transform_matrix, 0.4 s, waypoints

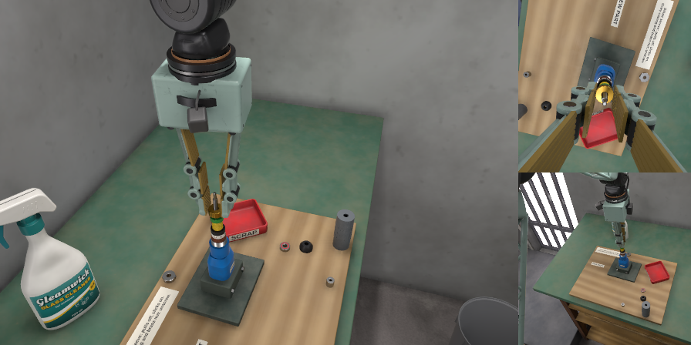R 795 -18 254, 0 0 -100, 99 16 0, 24. Camera 555 454 727, 25 -74 -62, -95 -32 0
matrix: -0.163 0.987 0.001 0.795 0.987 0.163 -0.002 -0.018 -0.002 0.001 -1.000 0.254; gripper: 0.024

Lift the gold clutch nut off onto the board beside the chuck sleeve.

matrix: -0.733 0.680 0.002 0.795 0.680 0.733 -0.001 -0.018 -0.002 0.001 -1.000 0.255; gripper: 0.000
